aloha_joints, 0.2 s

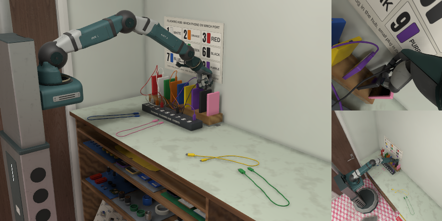R joints 6 64 60 15 -10, 817 -77 170, 6 -12 -99, 100 3 6, 2, tips 17 34 106, 18 57 108, 7 45 63. Torso joints 741. Base. Camera -550 -1573 732, 56 76 -32, 80 -60 -1
[0.113, 1.125, 1.040, 0.266, -0.180, 0.02, 0.017, 0.034, 0.106, 0.018, 0.057, 0.108, 0.007, 0.045, 0.063, 0.741, 0.000, 0.000, 0.000]

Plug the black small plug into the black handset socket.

[0.114, 1.141, 1.033, 0.263, -0.182, 0.01, 0.020, 0.051, 0.097, 0.022, 0.041, 0.098, 0.007, 0.045, 0.063, 0.741, 0.000, 0.000, 0.000]
